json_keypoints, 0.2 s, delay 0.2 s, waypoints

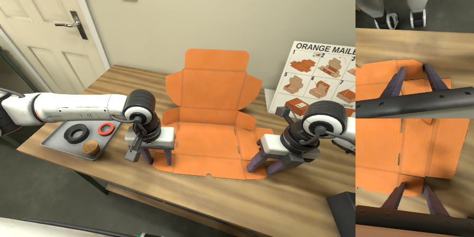R 383 -235 815, 0 7 -100, 6 -100 -7, 59. L 362 109 815, 0 -7 -100, -6 100 -7, 59. Base. Head 9 49. Camera 146 12 1297, 65 10 -75, 15 -99 0
{"right": {"points": [383.0, -242.9, 934.4, 380.5, -195.7, 817.3, 384.8, -274.1, 812.1]}, "left": {"points": [361.9, 116.9, 934.5, 359.6, 148.2, 812.1, 364.2, 69.5, 817.4]}, "base": [0.0, 0.0, 0.000], "head": [0.149, 0.851]}

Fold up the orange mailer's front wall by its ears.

{"right": {"points": [382.4, -236.1, 933.2, 379.7, -188.3, 816.4, 384.1, -266.1, 810.6]}, "left": {"points": [363.1, 109.5, 933.1, 360.8, 138.9, 810.4, 365.2, 61.2, 816.6]}, "base": [0.5, 0.1, 0.000], "head": [0.148, 0.850]}
